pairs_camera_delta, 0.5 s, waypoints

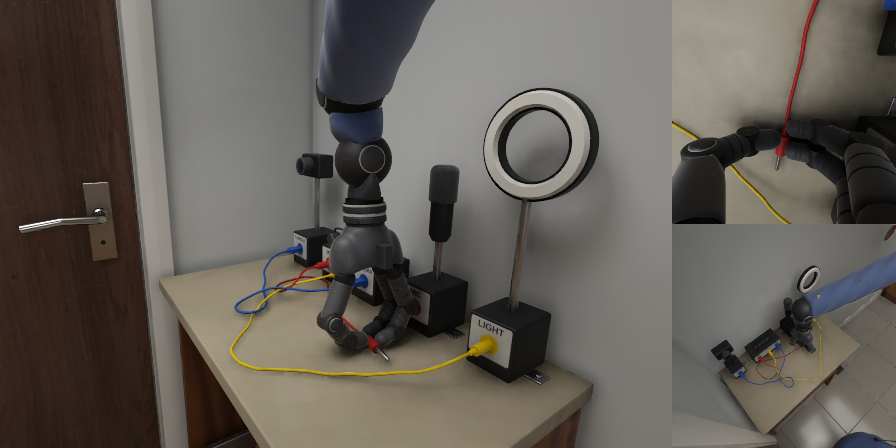R 47 173 570, 4 99 15, 85 -12 52, 4, tips 0 -15 158, 15 12 159, -15 12 160. Base. Camera 304, 2 -97 -23

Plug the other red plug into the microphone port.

position x=+0 y=-32 z=-9 rotation rx=+0.7 ry=-4.5 rz=-2.8 grip=-4 thumb thumb_x=+0 thumb_y=+9 thumb_z=-5 index index_x=+0 index_y=-6 index_z=-3 middle middle_x=+0 middle_y=-10 middle_z=-5 | base forward=+0 left=+0 turn_left=+0.0
